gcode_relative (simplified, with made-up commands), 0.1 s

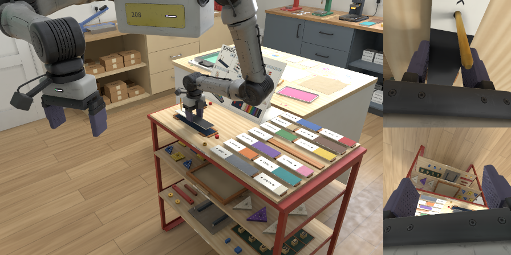R 594 57 438, 0 0 -100, 0 -100 0, 94. L -170 35 57, 0 0 -100, -85 53 0, 49. Base. Camera 1046 479 757, -81 -31 -51, -34 94 -3

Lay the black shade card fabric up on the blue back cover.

T2 G91 G1 X0.0 Y0.0 Z-7.5 A0.0 B0.0 C0.0 S39.3
